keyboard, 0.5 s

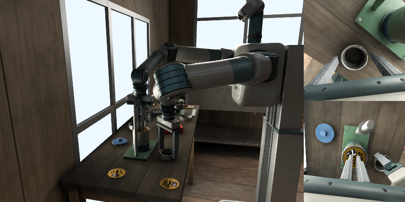R -61 390 1088, 0 100 0, 97 0 -25, 11. L 73 490 1009, 0 100 0, -51 0 86, 106. Base. Camera 1323, 0 23 97, 100 1 0

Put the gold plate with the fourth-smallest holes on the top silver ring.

R> f3 x11 L> f5
